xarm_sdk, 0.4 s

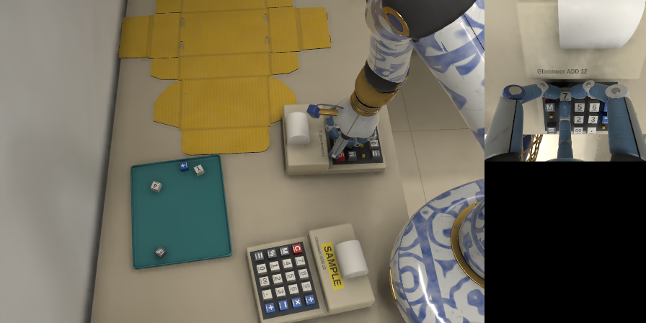R 265 -289 40, 20 0 -98, -50 -86 -10, 16, tips 0 -16 132, 15 8 133, -13 7 133. Base. Camera 454 247 974, 2 -48 -88, -100 4 -4
arm.set_servo_cartesian([265.4, -289.2, 39.7, -174.3, -9.9, -31.2])
arm.set_gripper_position(96)
arm.move_thumb(0.0, -16.3, 132.3)
arm.move_index(15.3, 8.2, 132.7)
arm.move_middle(-12.7, 6.8, 132.6)
base.move(0.0, 0.0, 0.0)

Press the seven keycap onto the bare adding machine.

arm.set_servo_cartesian([265.5, -289.3, 36.5, -174.3, -10.0, -31.2])
arm.set_gripper_position(6)
arm.move_thumb(0.0, -12.7, 130.3)
arm.move_index(11.2, 5.3, 129.7)
arm.move_middle(-9.7, 5.6, 130.7)
base.move(-0.1, 0.2, 0.0)
